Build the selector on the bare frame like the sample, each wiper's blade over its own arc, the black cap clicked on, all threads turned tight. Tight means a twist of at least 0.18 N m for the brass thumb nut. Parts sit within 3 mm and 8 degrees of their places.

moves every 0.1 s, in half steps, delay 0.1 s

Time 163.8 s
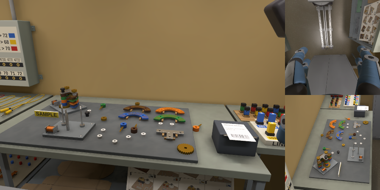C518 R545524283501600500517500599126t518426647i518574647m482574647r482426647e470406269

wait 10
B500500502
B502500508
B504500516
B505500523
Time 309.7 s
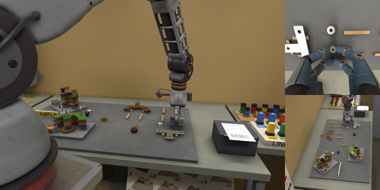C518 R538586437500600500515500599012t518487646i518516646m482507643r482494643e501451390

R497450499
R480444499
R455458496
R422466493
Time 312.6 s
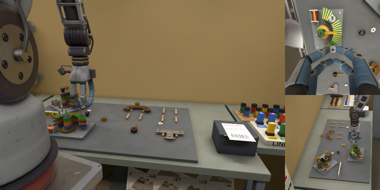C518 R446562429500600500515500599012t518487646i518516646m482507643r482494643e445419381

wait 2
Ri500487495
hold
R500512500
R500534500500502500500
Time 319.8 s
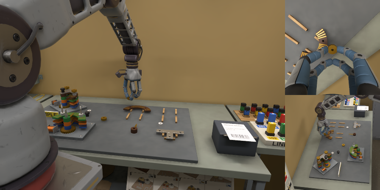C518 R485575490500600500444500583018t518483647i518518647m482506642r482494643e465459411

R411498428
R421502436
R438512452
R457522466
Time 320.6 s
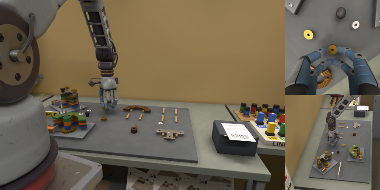C518 R462582472500600500444500583018t518483647i518518647m482506642r482494643e454450408

R500512500
hold
hold
hold
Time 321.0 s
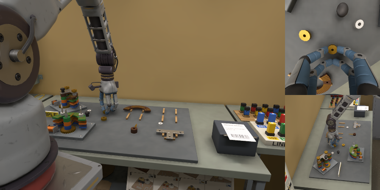C518 R462586472500600500444500583018t518483647i518518647m482506642r482494643e455453410

R500502500
R500504500
R500506500
R500506500
R500500500
hold
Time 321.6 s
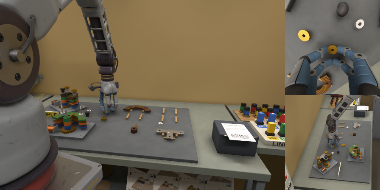C518 R462586472500600500444500583018t518483647i518518646m482506642r482494643e455453410

hold
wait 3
Rt500512495i499483494m500493497r500507497
Rt500505498i500493498m500497499r500503499
Rt500499500i500500501m500501500r500499500
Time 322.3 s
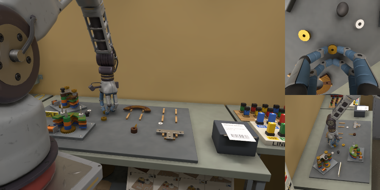C518 R462586472500600500444500583018t518483647i518518647m482506643r482494643e455453410

Ri500501500
Rt500499500m500501500r500499500
Ri500501500
Rt500498500i500502500m500502500r500498500
Rt500494499i500507499m500509501r500491501
Rt500493499i500509499m500514502r500486502
Rt500496500i500507500m500513503r500487503
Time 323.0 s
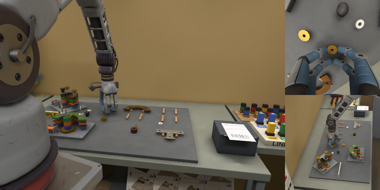C518 R462586472500600500444500583027t518478647i518521647m482510643r482490643e455453410

Ri500501500m500509502r500491502
Ri500498500
R500496500t500499500i500499500m500505501r500495501
R500476500t500497500i500502500m500505501r500495501
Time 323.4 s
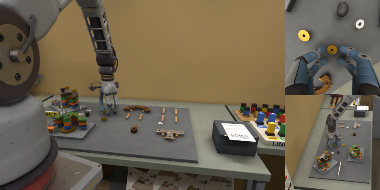C518 R462586472500600500444500583036t518474647i518526646m482524646r482477646e455453410

R503454501
R521456508500512500500
R547470517500526500500
R575488528500546500500
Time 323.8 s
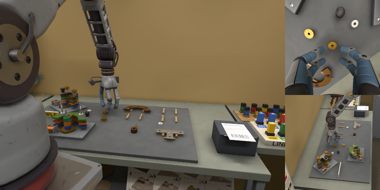C518 R464579472500600500446500584040t518472647i518528646m482528647r482472647e455449407

R595500534500564500500
R606508536500572500500
R604506536500570500500
R583506530500552500500
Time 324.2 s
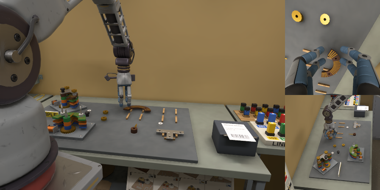C518 R483578479500600500487500599041t518472647i518528646m482528647r482472647e466455409

R559504522501532497500
R532500513501514497500
R513500506500506500500
R504500502
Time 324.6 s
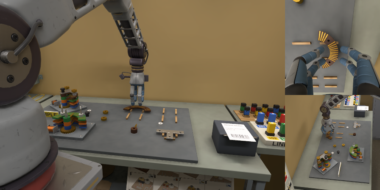C518 R497578484500600500515500599041t518472647i518528646m482528647r482472647e473462410

hold
R500500500
hold
R500502500
R500516500
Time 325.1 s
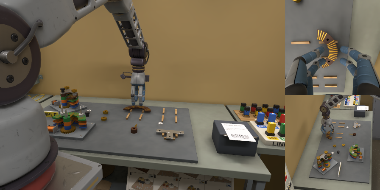C518 R497578484500600500516500599041t518472647i518528646m482528647r482472647e474462410

R500532500
R500536500500498500500
R500528500
R500516500
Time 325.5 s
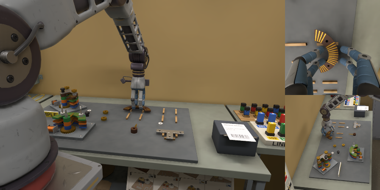C518 R497585484500600500515500599041t518472647i518528646m482528647r482472647e474466412

R500506500
hold
Rt500502500i500499500m500498500r500502500
Rt500505500i500495500m500495500r500506500
Rt500505500i500492500m500495500
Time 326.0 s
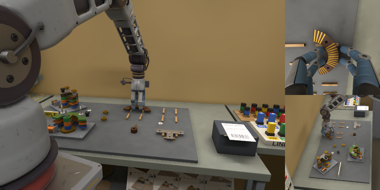C518 R497586484500600500515500599039t518473647i518528646m482527647r482473647e474467412

Rt500505500i500495500m500495500r500506500
Rt500505500i500495500m500495500r500506500
Rt500502500i500499500m500495500
Rt500504498i500492497m500492497r500508497
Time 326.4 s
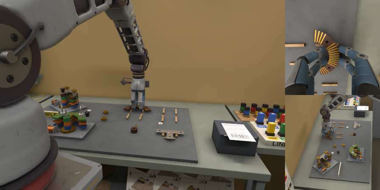C518 R497586484500600500515500599028t518478647i518522647m482523647r482479647e474467412

Rt500509496i500484494m500485494r500515494
Rt500514494i500479492m500479491r500521491
Rt500513495i500481493m500480492r500520492
Rm500481493
hold
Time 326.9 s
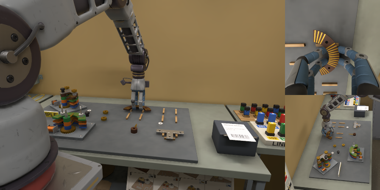C518 R497586484500600500515500599025t518479646i518520646m482521646r482480646e474467412

hold
R500476500
R497452499
R485446488
R468456476
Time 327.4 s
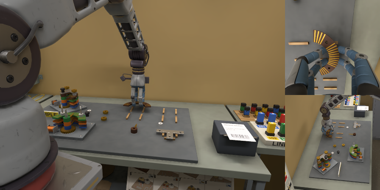C518 R496578483500600500515500599025t518479646i518520646m482521646r482480646e473461410

R444462457
R425466441500502500500
R411464431
R406462427
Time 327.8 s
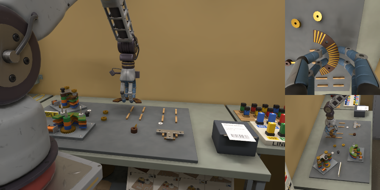C518 R481570471500600501516499599025t518479646i518520646m482521646r482480646e464445403

R402462425
R404462424497502499500
R405464426
R406466427498502501500
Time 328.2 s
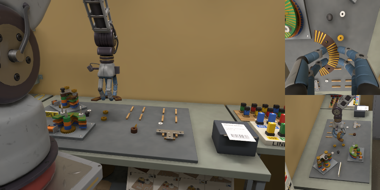C518 R462563457501600500517500599025t518479646i518520646m482521646r482480646e455433395

R405472426
R406480427
R416490435
R429500445500502500500
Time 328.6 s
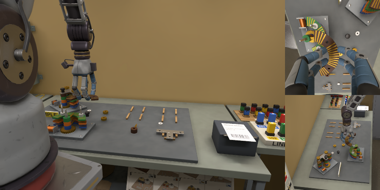C518 R439558440500600500517500599025t518479646i518520646m482521646r482480646e441420383

R453514464
R476522482
R493520493
R495508496
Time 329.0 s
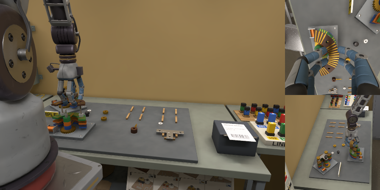C518 R433561435501600500518500598025t518479646i518520646m482521646r482480646e438420382

hold
R500502500
hold
hold
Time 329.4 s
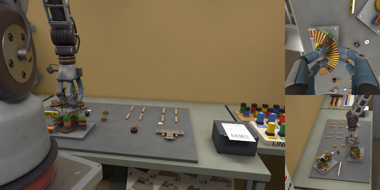C518 R432562434500600500518500598025t518479646i518520646m482521646r482480646e437421383

R500500500499500503500
R501502502500498507500
R503504501503498512500
R503506501t501512496i499482494m499481493r499519492
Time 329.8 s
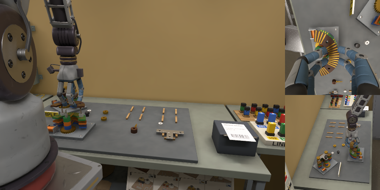C518 R432562434495600501517500599025t518479646i518520646m482521646r482480646e439421383

R500508500
R500510500
R500508500i499482494m499481493r499519493
R500504500i499482494m499481493r499519493
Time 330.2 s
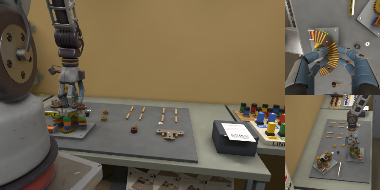C518 R432564435494600501517500599025t518479646i518520646m482521646r482480646e439422384

Ri499482494m499481493r499519493
Ri499482493m499481493r499519493
Ri499482493m499481493r499519493
R500502500i499482493m499481493r499519493
R500518500i498482493m499481493r499519492
R500532500i498482493m498481493r498519492
R500532500i498482493m498481492r498519492
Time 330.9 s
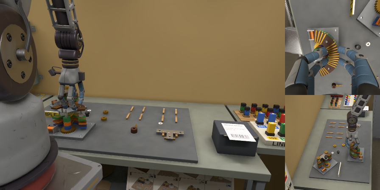C518 R432566435494600501517500599025t518479646i518520646m482521646r482480646e439423385

R500528500t501509497i499486495m499485495r499514495
R500514500t500503499i500495499m500495499r500505499
Rt500499500i500501500m500500501r500501500
Rm500501500r500500499
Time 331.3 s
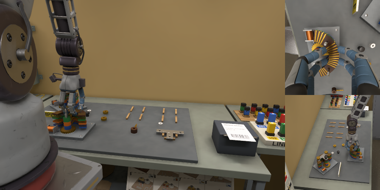C518 R432571435494600501517500599025t518479646i518520646m482521646r482479646e439426389

Rt500499500i500501500r500500499
Rm500501499r500500499
Rt500499500i500501500r500499500
Rt500499500i500502500m500501500
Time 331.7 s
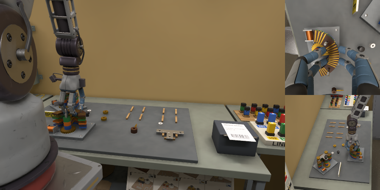C518 R432571435494600501517500599029t517477646i518522646m482523646r482478646e439426389

Rt500499500i500501500
hold
Rt500501500
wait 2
R500456500t501500500i500499500m500499500
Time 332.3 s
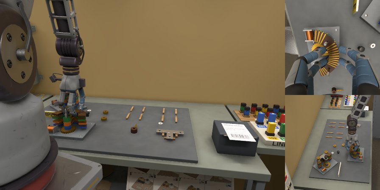C518 R432571435494600501517500599031t517477646i518523646m482524646r482477646e439426389

R504418500t501503500i500493499m500494499r500506499
R525428494498510501500t501500500i500500501m500500501r500499500
R550466489497522499500t500499501i500502501r500498501
R572490482497544499500m500503501
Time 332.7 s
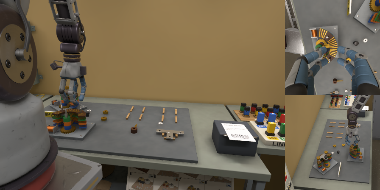C518 R436559434494600501522500597027t519478646i518521647m482522646r482479646e441419381

R587504480496564498500i500502500
R596518479495574496500
R595526477495576496500
R591534479496576498500
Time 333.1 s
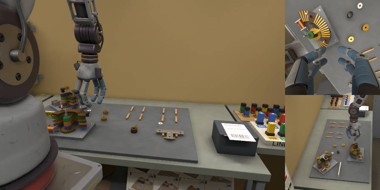C518 R458561428496600501570502571031t518476647i518524647m482524647r482477647e453418379

R590540481498576497500
R589544479497576495500
R589544479497574495500
R589542479498572497500
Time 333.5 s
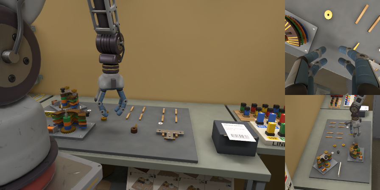C518 R475569424498600500596502528031t518476647i518524647m482524647r482477647e462422382

R584540479500568496500
R567532486500546496500
R546522490499524498500
R526512493
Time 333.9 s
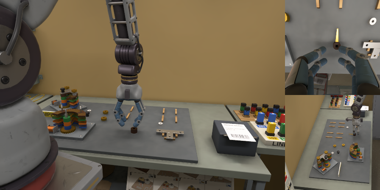C518 R492577420499600500599501486031t518476647i518524647m482524647r482477647e476429385

R512506497501502497500
R503502501
R500500500500500500500
hold
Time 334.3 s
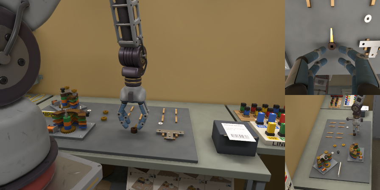C518 R494578420500600500599500484031t518476647i518524647m482524647r482477647e477430386

hold
R498520501
R498536501
R498538501
